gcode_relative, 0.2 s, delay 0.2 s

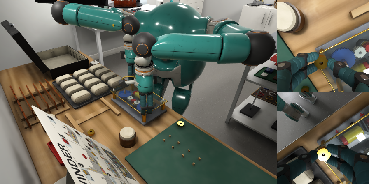R 330 -74 876, 0 0 -100, 82 58 0, 13, tips 0 -17 145, 12 14 146, -12 14 146. L 498 65 876, -1 1 -100, -79 -61 0, 14, tips 0 15 145, 12 -15 146, -12 -16 146. Base. Camera 953 273 1291, -73 -37 -57, -45 89 -1

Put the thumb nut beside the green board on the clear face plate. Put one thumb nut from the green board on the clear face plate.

T1 G91 G1 X-0.4 Y0.6 Z0.0 A-0.1 B0.0 C-25.3 S0.0
T2 G91 G1 X0.6 Y1.8 Z0.0 A0.1 B-0.2 C-25.2 S0.1
